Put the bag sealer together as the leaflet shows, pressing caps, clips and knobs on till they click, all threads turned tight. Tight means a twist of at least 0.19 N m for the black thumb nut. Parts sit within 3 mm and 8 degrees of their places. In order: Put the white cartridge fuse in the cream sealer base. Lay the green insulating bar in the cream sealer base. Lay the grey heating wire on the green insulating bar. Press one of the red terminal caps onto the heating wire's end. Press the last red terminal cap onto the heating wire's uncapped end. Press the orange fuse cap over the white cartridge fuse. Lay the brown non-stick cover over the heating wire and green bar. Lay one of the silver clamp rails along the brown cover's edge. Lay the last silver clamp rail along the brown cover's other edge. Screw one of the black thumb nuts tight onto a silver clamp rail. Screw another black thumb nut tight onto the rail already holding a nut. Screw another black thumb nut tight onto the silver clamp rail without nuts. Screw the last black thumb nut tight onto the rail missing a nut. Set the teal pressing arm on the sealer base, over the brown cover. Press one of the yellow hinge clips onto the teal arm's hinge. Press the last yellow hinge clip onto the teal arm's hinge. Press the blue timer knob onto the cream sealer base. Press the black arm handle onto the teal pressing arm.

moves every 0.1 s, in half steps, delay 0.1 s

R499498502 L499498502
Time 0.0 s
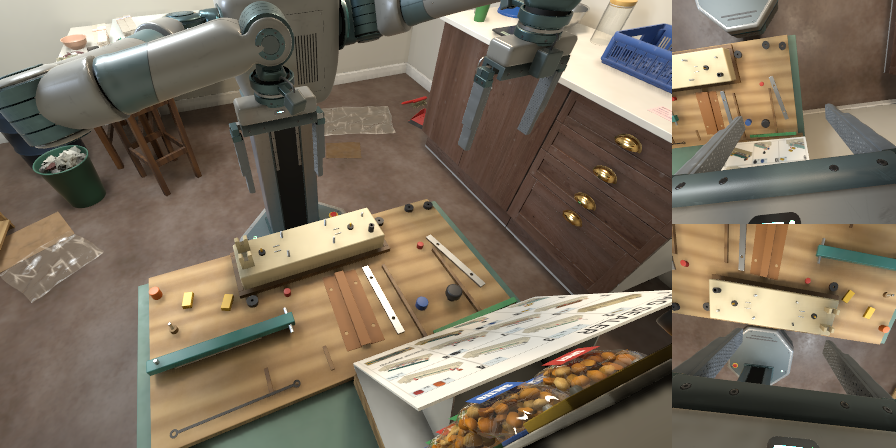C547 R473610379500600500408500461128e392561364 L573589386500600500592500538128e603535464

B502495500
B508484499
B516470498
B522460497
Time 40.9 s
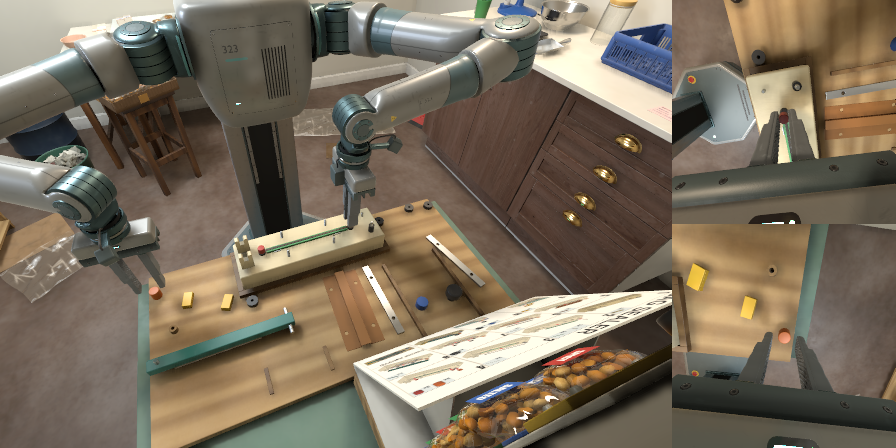C547 R398657347500600500406500465036e317582370 L507647387500600500535500406014e581562425

hold
L500502503
L500504503
L500508503
L502510501
L502512501
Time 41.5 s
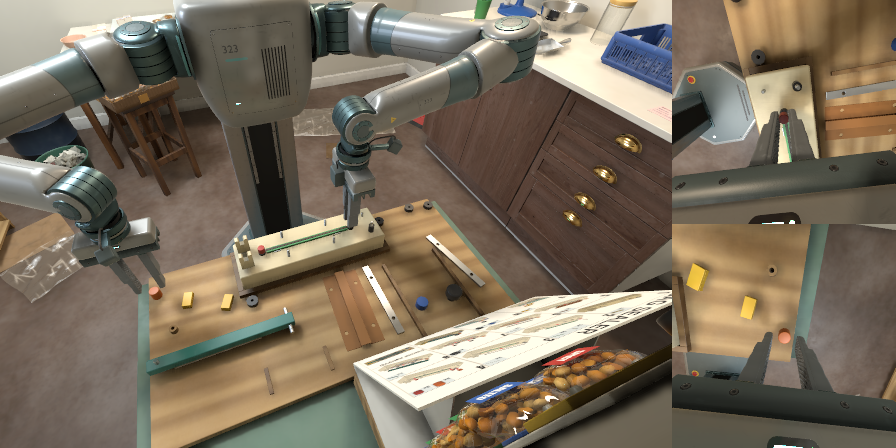C547 R398657347500600500406500465036e317582370 L507648387500600500535500406014e581562424

L500514503
L500510503
hold
hold
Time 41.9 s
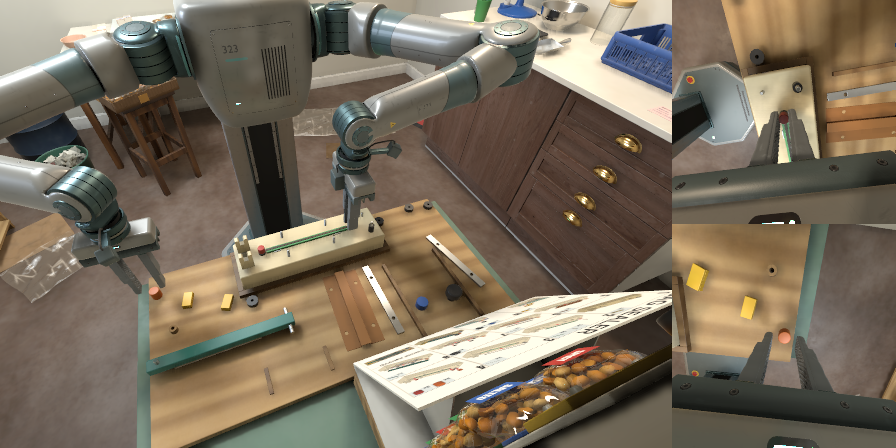C547 R398657347500600500406500465036e317582370 L507650387500600500535500406014e581564424

hold
R500508503 L500510503
R499520502e501502498 L500520503
R499528502 L500526503
R500530500 L500530503
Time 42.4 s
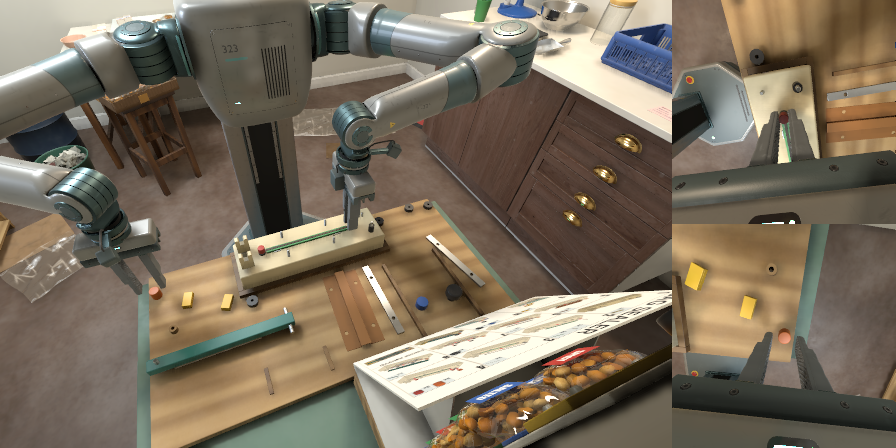C547 R398659347500600500406500465036e317582370 L507651387500600500535500406014e581564424

R502528501
R503522500
R503512500 L502514504
R502504501500500500464 L502502504
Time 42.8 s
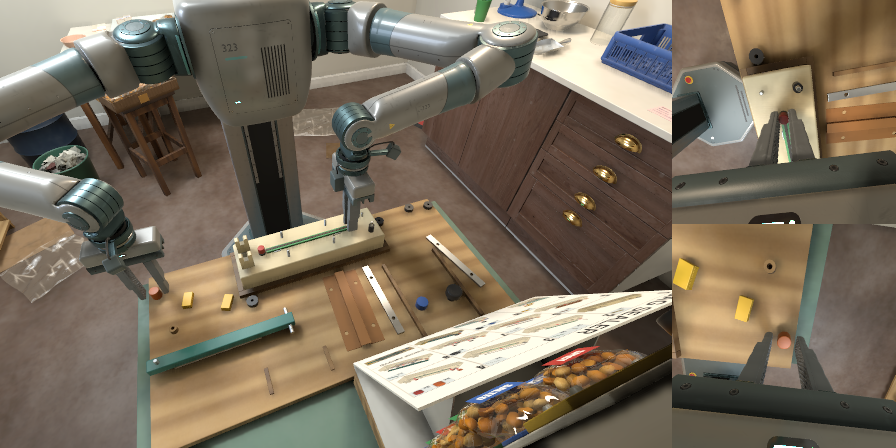C547 R398664347500600500406500465036e318583370 L507651387500600500535500406015e581565424

L502498504
L500494503
hold
hold
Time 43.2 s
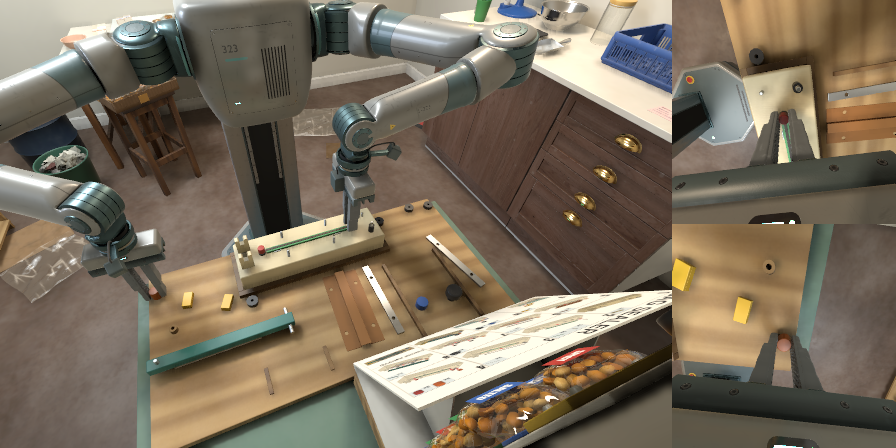C547 R398665347500600500406500465021e317584370 L507651387500600500535500406014e581565424

hold
hold
hold
hold
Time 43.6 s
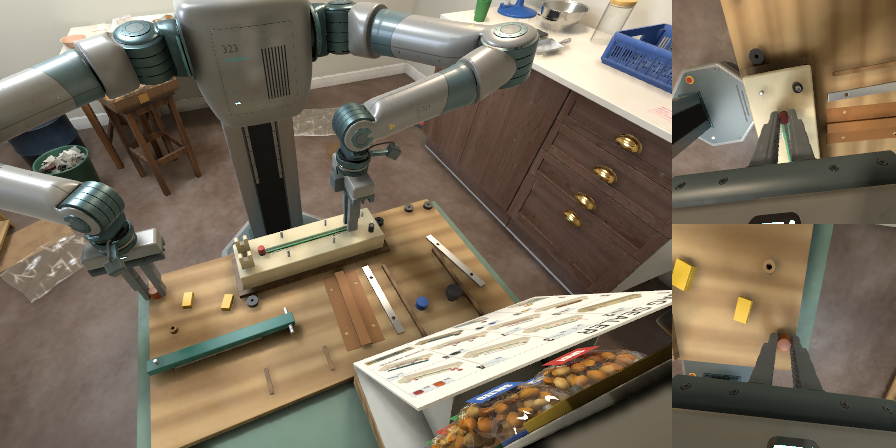C547 R398665347500600500406500465021e317584370 L507651387500600500535500406014e581565424

L500494503499500502513
hold
hold
L502500504
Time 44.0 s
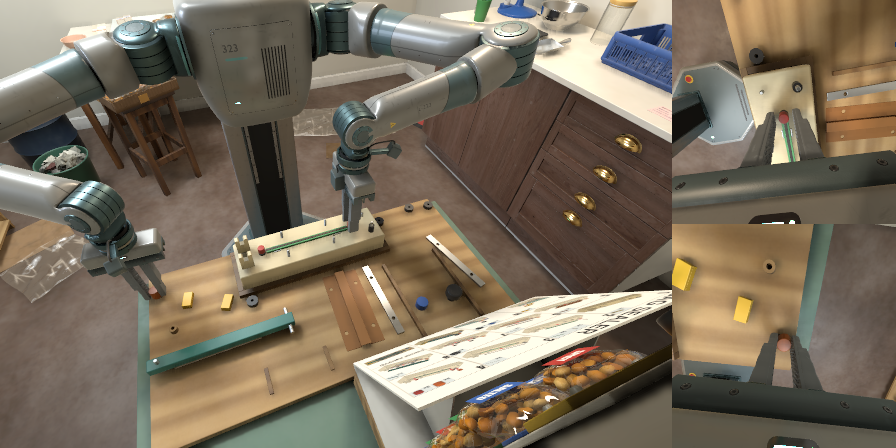C547 R398665347500600500406500465021e317584370 L507651387500600499535500406027e581564424

R502488501 L503492502
R502472501 L502476504
R513446506 L503460502500502500500
R534418514 L506450502500504500503
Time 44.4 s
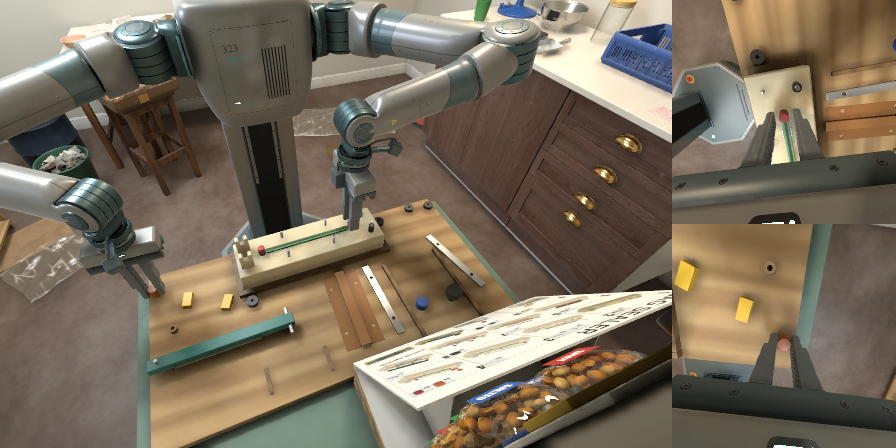C547 R398662347500600500406500465021e317583370 L507648387500600500535500406027e582563425

R567404523 L526454494500514500500
R597410532500500500500e578468435 L558468484500532500500e525484535
R622426539 L593484475500550500500e537496551
R635442544 L622494466500566500500e549506566
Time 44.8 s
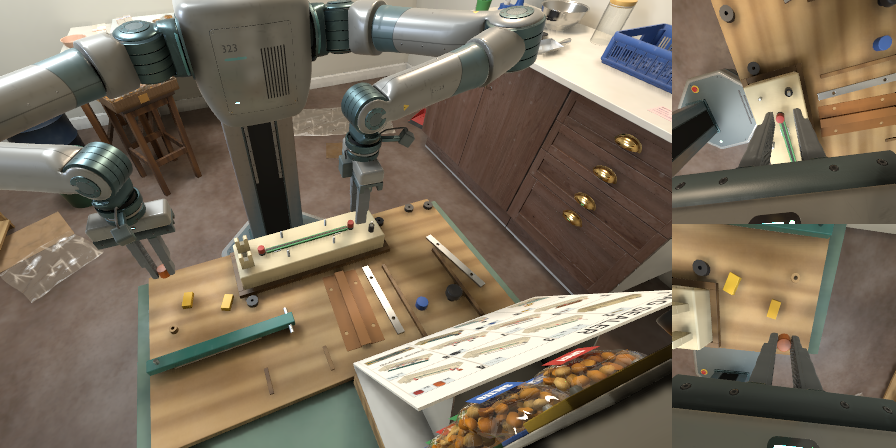C547 R410647351500600500406500465021e324579364 L513641385500600500523500403030e584559428

R640454548 L637500462500574500500e548514568
R643462547 L643508461498578499500e543520564
R643466547 L641514460498580499500e534520553
R643472547 L641520460498580499500
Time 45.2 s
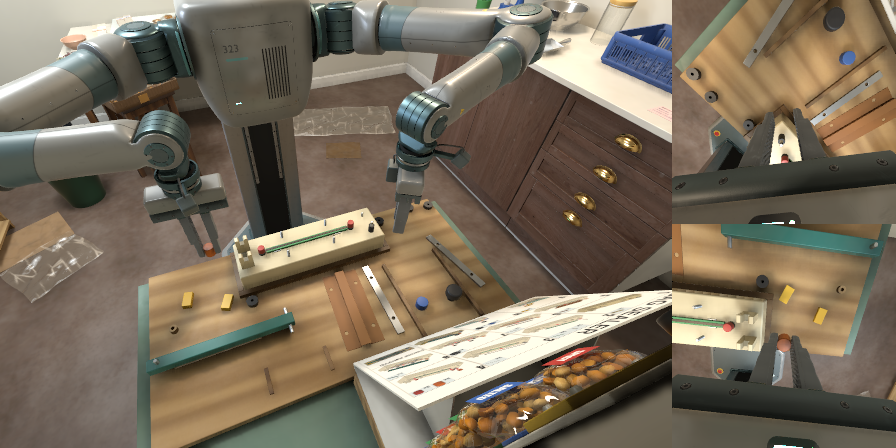C547 R436639358499600500406499465021e348574350 L537642378499600500478500403030e592561440

R643476550 L638530461498578499500
R643480547 L635540461497576498500
R643482547e657488486 L624554463497570498500
R643484547e656484498 L608568469497562498500
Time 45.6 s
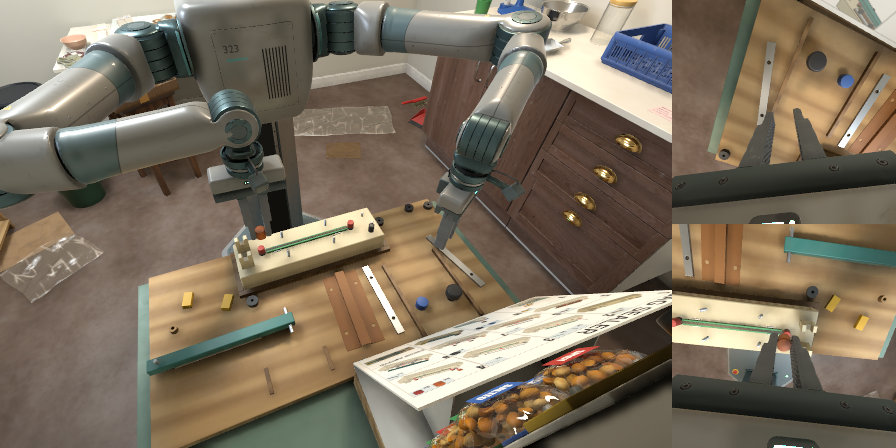C547 R462635367499600500406499465021e377572343 L562648371499600500435500424030e596566447

R643486547 L578572477498546499500
R643488547 L544564487498528499500
R643488547 L517542493
R642490549 L501520498
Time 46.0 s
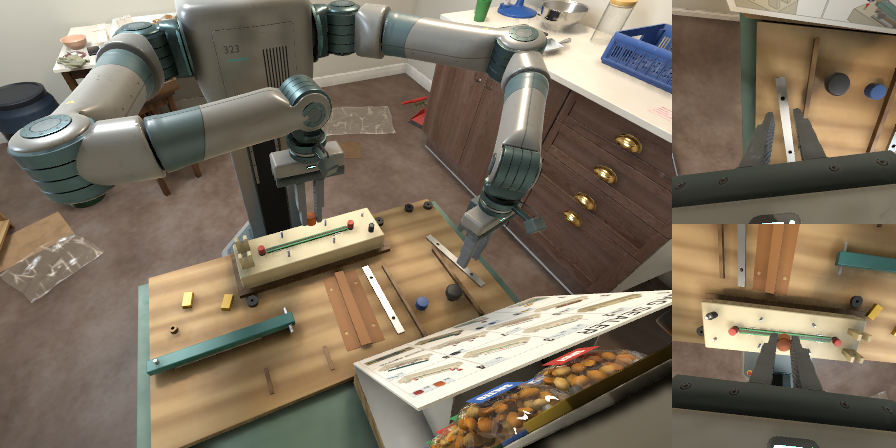C547 R488633375499600500406499466021e406569343 L576660367499600500418499443030e597573448

R639492547
R631494544 L497498500500500497500
R608506535
R570526522
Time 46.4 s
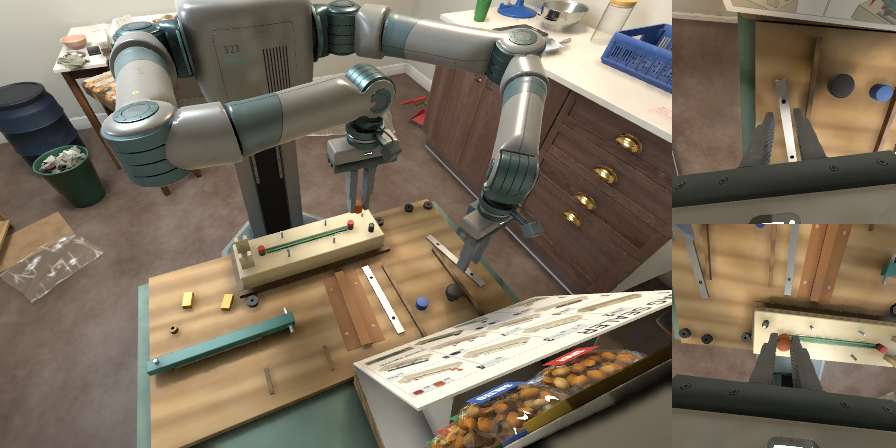C547 R513631383499600500406499465021e432568351 L576662367500600500417500444030e597575448

R533544509
R509550501 L494496501
R500546500
R497536500
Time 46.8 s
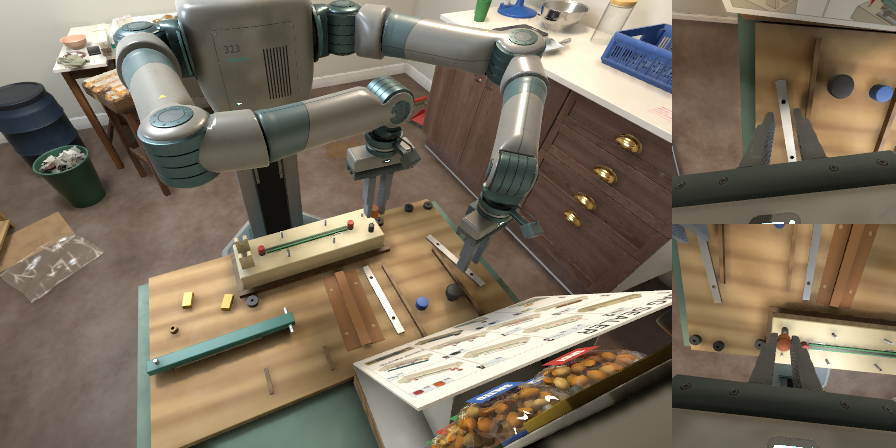C547 R520639385500600500406500465021e441572355 L576662367500600500417500444030e597574447

R499524502 L499498502
R499514502
R497510500
R496508499
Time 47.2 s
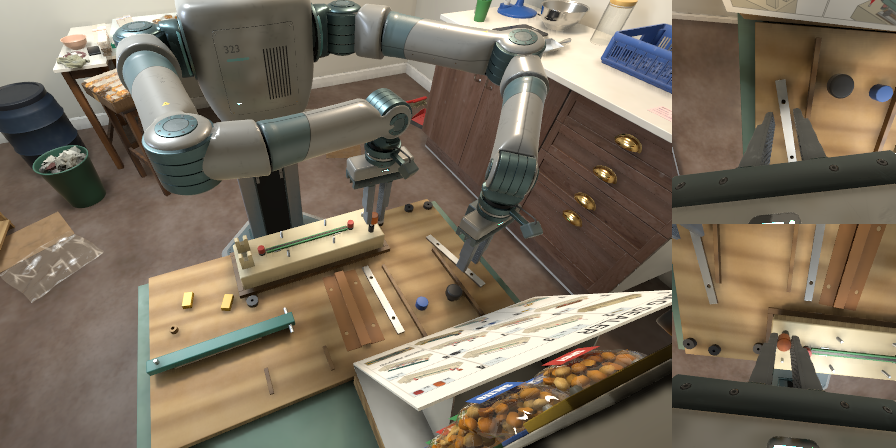C547 R520644385500600500406500465021e441575355 L576662367500600500417500444030e597574447

R496508499
hold
hold
hold
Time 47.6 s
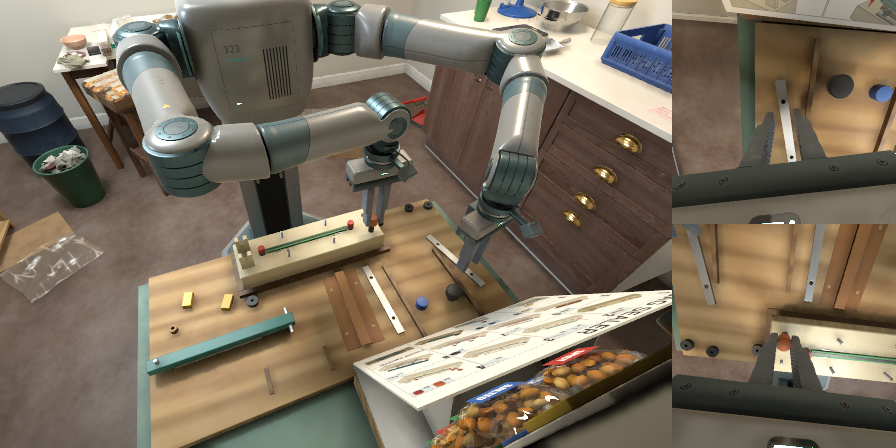C547 R520645385500600500406500465021e440576355 L576662367500600500417500444030e597575447

hold
hold
R496498502 L497496500
R494498501 L494496501
hold
R494498501
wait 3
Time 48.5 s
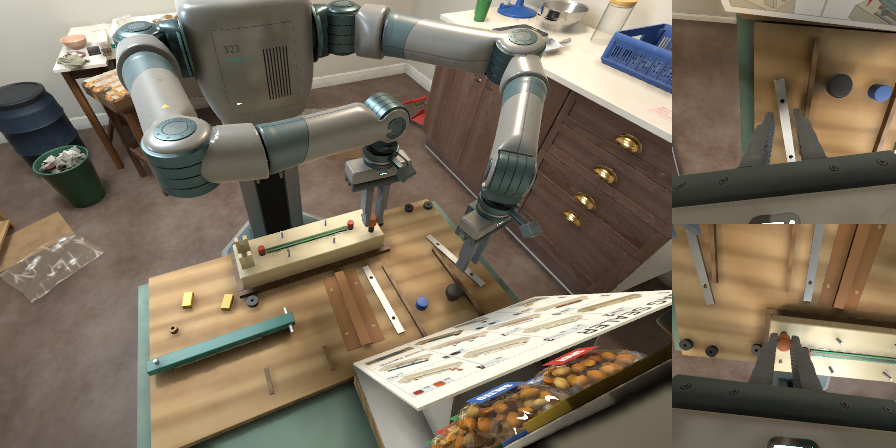C547 R519645385500600500406500465021e440576355 L575662367500600500417500444030e597574447

hold
R498502503
R498506503
R496510502
R497510500
R497508500
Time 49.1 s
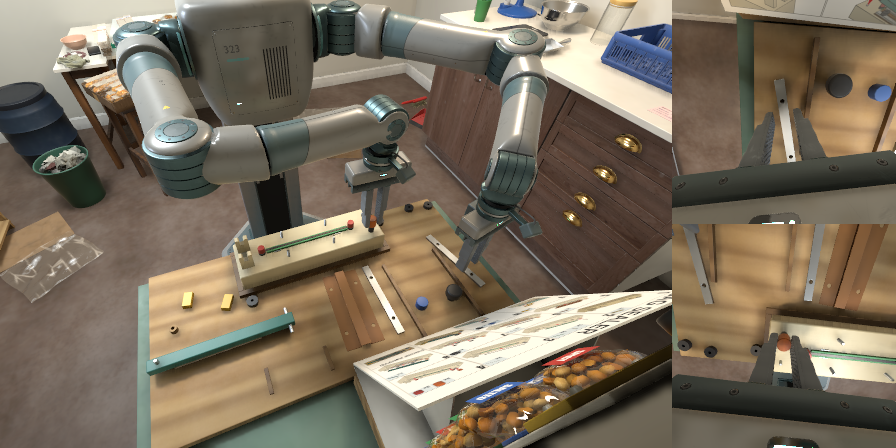C547 R519647385500600500406500465021e440577355 L575662367500600500417500444030e597574447

L497498500
hold
hold
R499500502
R500496500
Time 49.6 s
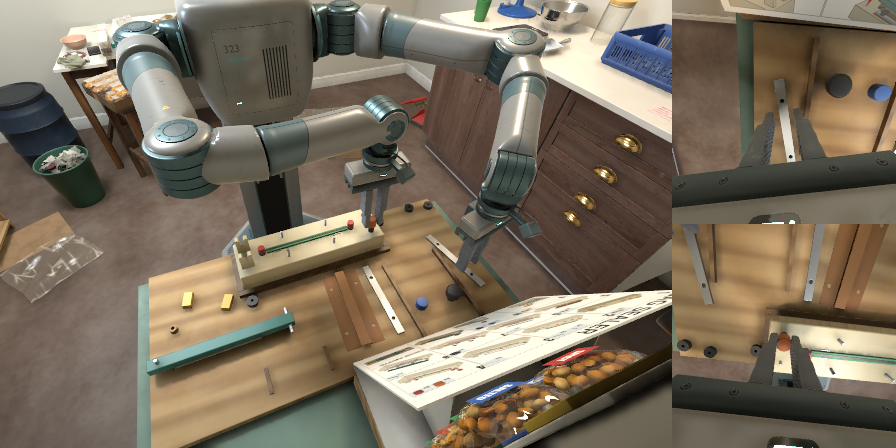C547 R519647385500600500406500465021e440577355 L575662367500600500417500444030e597575447

hold
hold
R496498502
R496500502
